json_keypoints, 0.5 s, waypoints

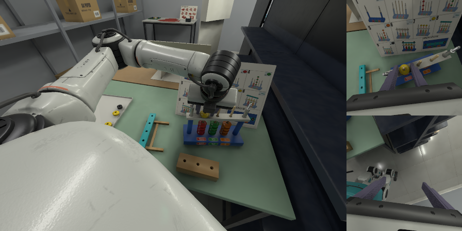R 250 -340 287, 0 0 -100, 0 -100 0, 128. L 475 236 157, 43 27 -86, 53 -85 0, 43. Base. Head 46 44. Camera 127 59 493, 50 52 -69, 72 -70 0
{"right": {"points": [250.4, -339.9, 406.8, 250.4, -265.8, 286.9, 250.4, -413.8, 286.7]}, "left": {"points": [423.2, 204.2, 260.3, 491.4, 209.3, 156.8, 458.0, 262.8, 156.6]}, "base": [0.0, 0.0, 0.000], "head": [0.800, 0.768]}

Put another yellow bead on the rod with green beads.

{"right": {"points": [250.6, -340.0, 406.8, 250.6, -266.0, 286.9, 250.6, -414.0, 286.8]}, "left": {"points": [422.4, 210.2, 307.7, 490.7, 215.3, 204.2, 456.8, 269.1, 204.0]}, "base": [-0.2, 0.0, 0.000]}
